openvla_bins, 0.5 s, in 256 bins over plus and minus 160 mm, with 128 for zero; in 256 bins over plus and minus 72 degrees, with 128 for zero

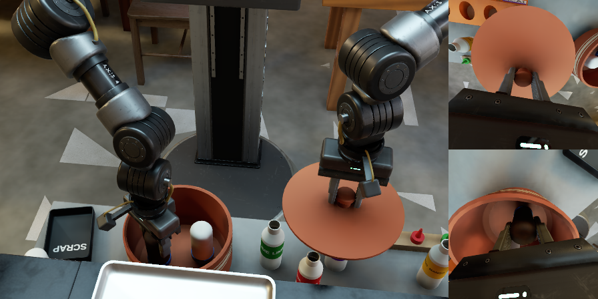R -135 185 1022, 0 68 73, -69 -53 49, 44. L 213 85 905, 0 67 74, -98 -16 15, 33. Base. Camera 963, 0 -68 -74

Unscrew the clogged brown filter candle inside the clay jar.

129 128 128 128 128 128 136 128 128 128 128 128 128 0 128 128 128
